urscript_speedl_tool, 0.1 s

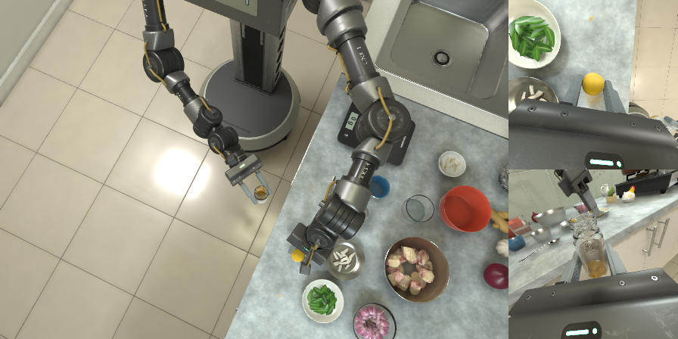R 17 1065 188, 57 14 -81, -82 0 -57, 42. L 123 1043 12, -21 94 -28, -80 1 60, 38. Camera 1101, 0 97 25, 100 0 0

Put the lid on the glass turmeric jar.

speedl(in_tool([0.000, 0.000, 0.000, 0.00, 0.00, 0.00]), a=5) # right
rq_move(174) # right
speedl(in_tool([0.042, 0.072, -0.213, 0.08, -0.04, -0.34]), a=5) # left
rq_move(184) # left
